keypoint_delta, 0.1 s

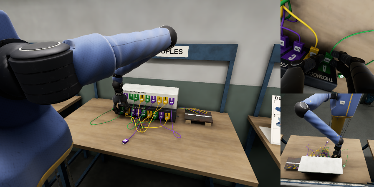R -161 616 1117, 3 97 24, -100 4 -6, 17, tips 0 -20 175, 15 20 177, -15 19 177. Base. Camera 667, -1 38 92, 100 2 0

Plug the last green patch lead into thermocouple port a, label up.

R499495501512499502489500501t500492502i500506501m500507501 B500500500
